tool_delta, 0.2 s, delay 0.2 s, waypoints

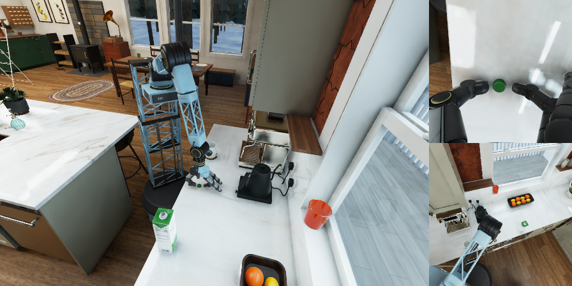R -51 893 840, 0 100 -1, 100 0 -9, 43, tips 0 -34 158, 30 125 157, 0 32 160, -30 125 157. Camera 897, 3 56 83, 100 -4 0

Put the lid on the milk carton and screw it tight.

R500500500500501501493t500505500i500500500m500496500r500499500
